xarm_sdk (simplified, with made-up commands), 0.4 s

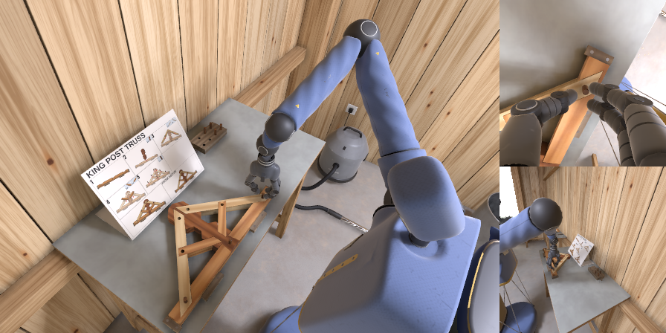R 529 -125 80, -3 -6 -100, -89 -46 6, 16, tips 0 -20 176, 15 19 178, -15 18 178. Base. Camera 191 523 1024, 36 -56 -74, -78 -62 10
arm.set_servo_cartesian([528.8, -124.9, 80.2, 176.8, -1.9, -62.3])
arm.set_gripper_position(90)
arm.move_thumb(0.0, -20.0, 176.3)
arm.move_index(15.2, 19.0, 178.0)
arm.move_middle(-15.2, 18.1, 177.5)
base.move(0.0, 0.0, 0.0)

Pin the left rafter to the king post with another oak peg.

arm.set_servo_cartesian([613.2, -155.9, 107.1, 177.3, -1.7, -62.4])
arm.set_gripper_position(88)
arm.move_thumb(0.0, -19.3, 176.3)
arm.move_index(15.2, 19.5, 178.0)
arm.move_middle(-15.2, 17.6, 177.1)
